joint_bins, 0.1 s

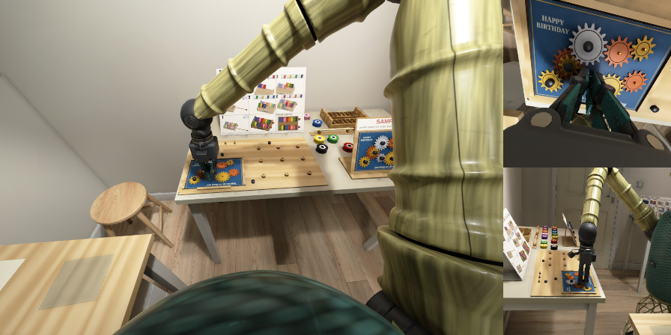R joints 136 12 47 115 -51 -51 82, 596 50 835, 0 0 -100, -20 -98 0, 8. Torso joints 449. Camera 130 -15 1301, 70 -13 -70, -19 -98 0

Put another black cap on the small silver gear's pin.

128 128 128 128 128 128 128 46 128
